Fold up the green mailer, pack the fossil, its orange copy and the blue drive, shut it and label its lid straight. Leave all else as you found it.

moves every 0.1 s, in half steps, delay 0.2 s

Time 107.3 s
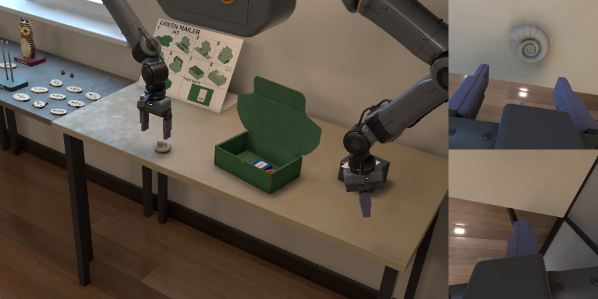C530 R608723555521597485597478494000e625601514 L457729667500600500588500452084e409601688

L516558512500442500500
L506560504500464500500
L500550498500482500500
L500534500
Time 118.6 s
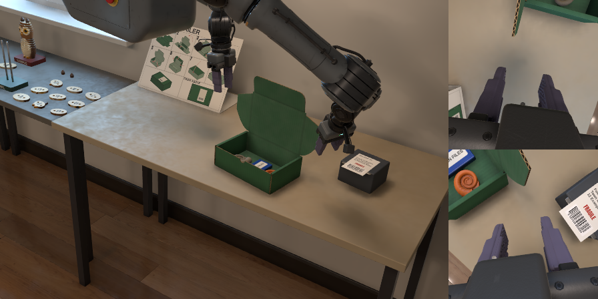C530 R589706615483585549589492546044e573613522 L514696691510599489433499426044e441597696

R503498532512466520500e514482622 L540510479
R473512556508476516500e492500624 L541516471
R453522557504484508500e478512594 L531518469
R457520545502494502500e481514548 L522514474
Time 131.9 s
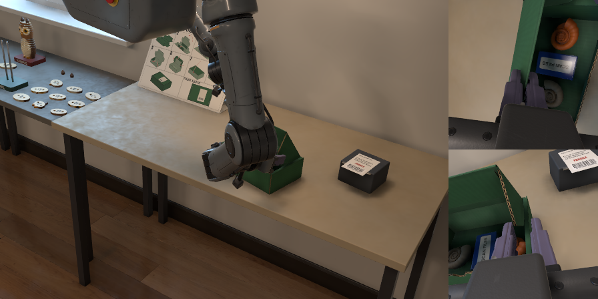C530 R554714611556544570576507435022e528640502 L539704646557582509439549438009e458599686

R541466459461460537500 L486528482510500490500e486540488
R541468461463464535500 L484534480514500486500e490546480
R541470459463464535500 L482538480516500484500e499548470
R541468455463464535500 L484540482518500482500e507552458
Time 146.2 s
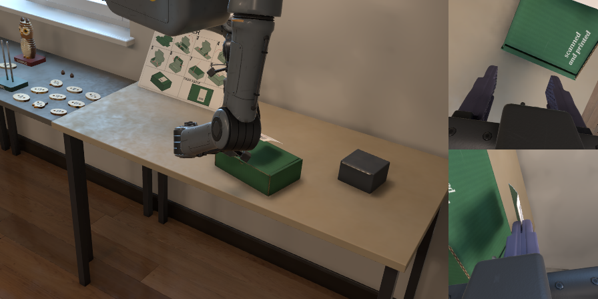C530 R537710631569526567519403518000e515649530 L527710667511599488444496417062e450625696

R502526502 L577514421504520500460
R502524500 L579518421504520500467
R498524496 L567536433504518500500
R492526494498500500500 L547556451504514500500
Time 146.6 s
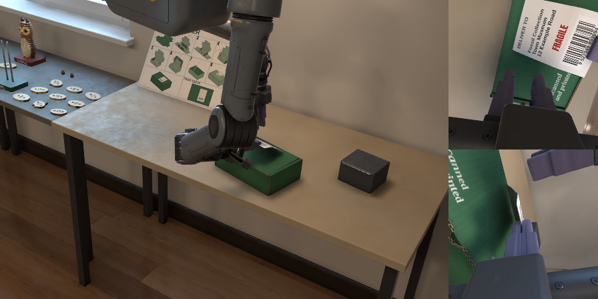C530 R538715631569526567519403518000e513649534 L544713650510599489433499426024e470628685

R490526494 L524560474
R492524494 L506552494500502498500
R494520496 L500536502
R496516498 L498522502
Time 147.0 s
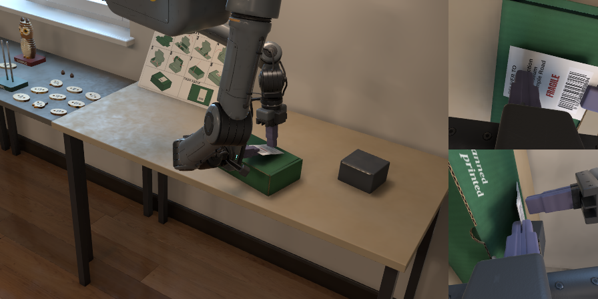C530 R537721630569526567519403518000e510650537 L551725643509599490428500431000e479629675

L500510500
L500512498
hold
hold
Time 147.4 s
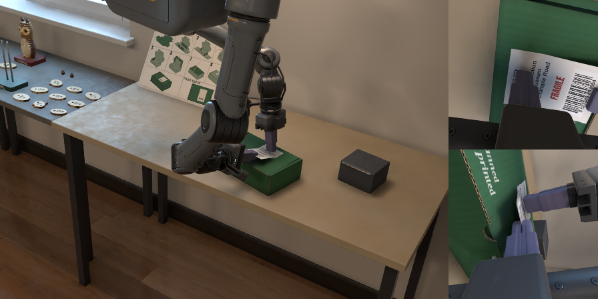C530 R536723630569526567519404518000e509649539 L551727643509599490428500431000e479629675

R500500500500500500514
hold
hold
hold
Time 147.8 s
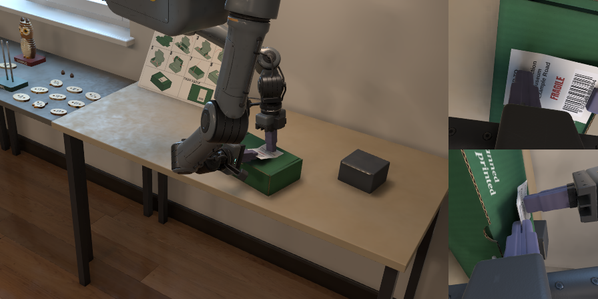C530 R536723630569526567519404518004e509650539 L551727643509599491428500431000e479629674

hold
hold
hold
hold
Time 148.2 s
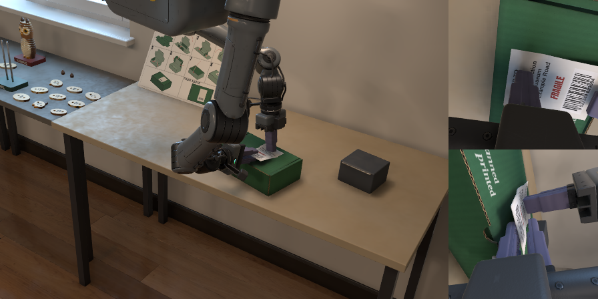C530 R536723630569526567519404518014e509650539 L551727643509599490428500431000e479629674

R498500494
R494500490
R486500484
R476498476
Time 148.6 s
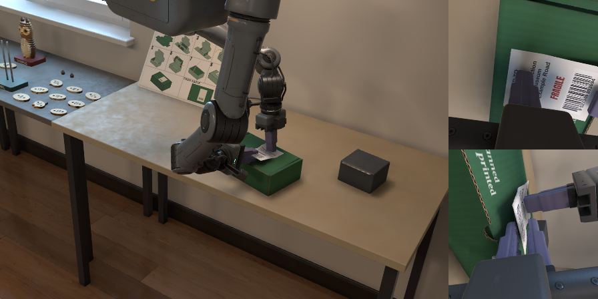C530 R535723629569526567519404518014e508649538 L551727643509599490428500431000e479629674

R469494463
R463488451498500502500
R475484434494500508500
R502478416486500516500e528474388
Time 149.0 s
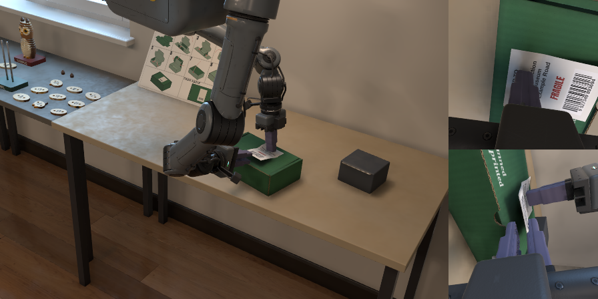C530 R529722622569527567520404519014e506648532 L551727643509599490428500431000e479629674

R526474406478500522500e550464375 L496506496
R538470407476500524500e568456385 L490496490
R540470417478500524500 L478492478
R533474427480500522500 L463496465
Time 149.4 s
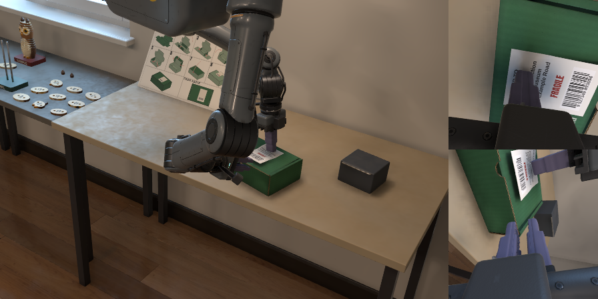C530 R533716602564547561534412533014e516640507 L550727642510599490428500431000e478630675

R527480442484500518500 L463506467e478510506
R517486458490500512500 L478514482
R512492476494500506500 L496514498
R506498490
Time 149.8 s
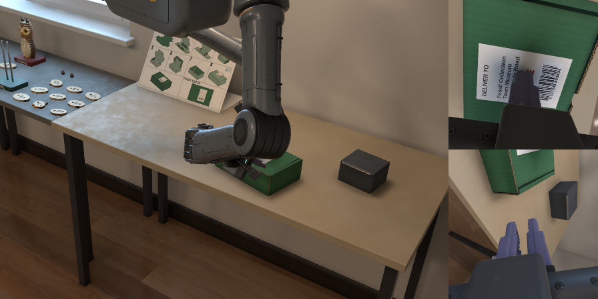C530 R539711588555563554546423544014e528631493 L544727636510599490428500431000e474632676

L496506498
R500500500 L490496494
L476492480
L463494463
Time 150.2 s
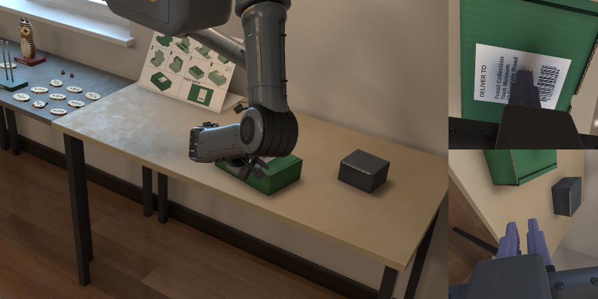C530 R539711587555564553546423545014e529630492 L543727636510599490428500431000e473632676

L465504465
L480514482
L496516494
L500510500
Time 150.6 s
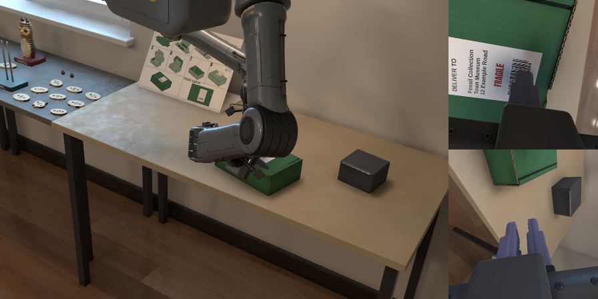C530 R539711587555564553546423545014e529630492 L536728629510599490428500431000e469635676

hold
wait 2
R500500500500500502540 L500484500500500500540
R500500500500500502540 L494458504500496500540
R500498500500500500540 L476436522498490500540
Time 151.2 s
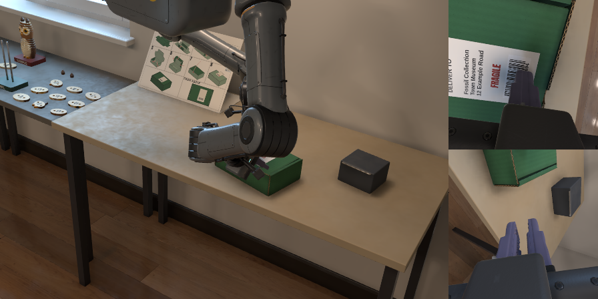C530 R539711587555564553546423545014e529630492 L536728629509599490428500431000e469635676

R500500500500500500540 L449432541496482500540
R498500500500500500536 L427444557494472500540
R500500500 L415460564492466502540
L409466568492466502535e395476556
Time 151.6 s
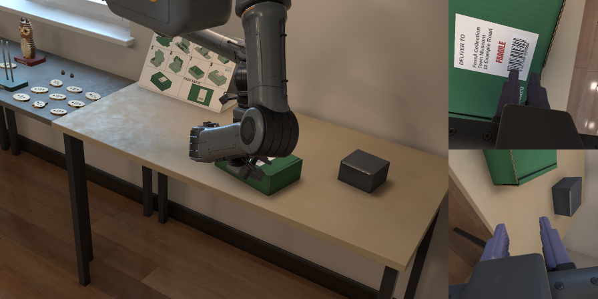C530 R539711587555565553547424545054e529630492 L528714635511599489436499423028e456634685

L411468568492466502500
L419470563492468502500
L427474555492472502500
L445482541494478502500
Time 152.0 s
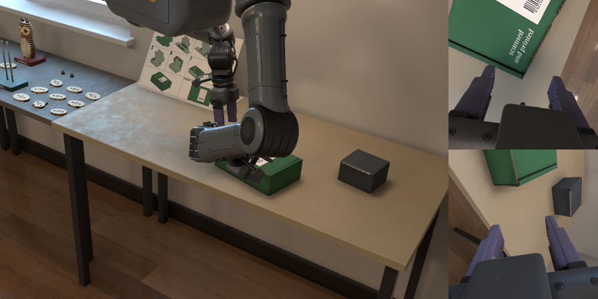C530 R539711587555564553546424545069e529630492 L509706650513598487458494410070e432627696

L463488529496486502500
L482494514498494500500
L494498504500498500500
hold
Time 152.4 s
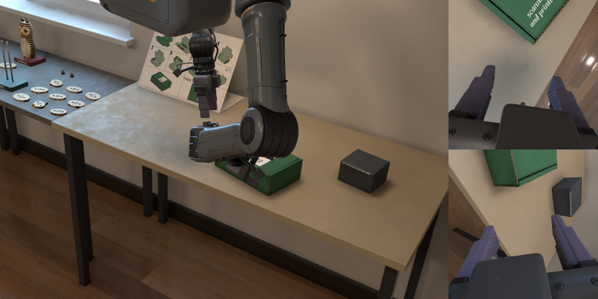C530 R539711587555564553546424545070e529630492 L498702658514598485471490405070e421622699

hold
hold
hold
hold
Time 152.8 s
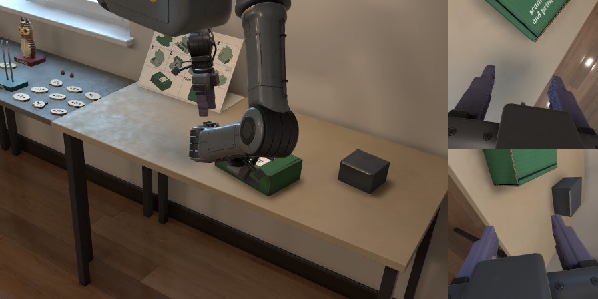C530 R539711587555564553546424545070e529630492 L498702658514598485472490405070e421622699

hold
hold
hold
hold
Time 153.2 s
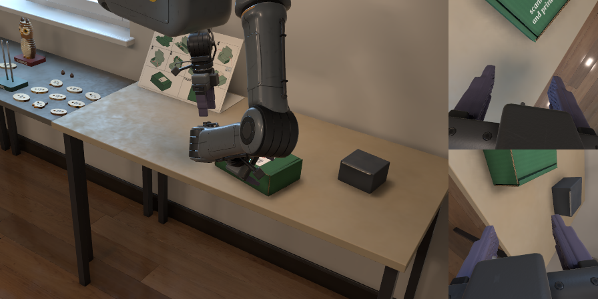C530 R539711587555564553546424545070e529630492 L498702658514598485471490405070e421622699

hold
hold
hold
hold
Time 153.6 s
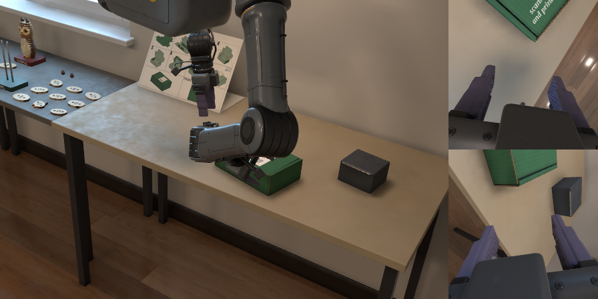C530 R539711587555564553546424545070e529630492 L498702658514598485471490405070e421622699

done
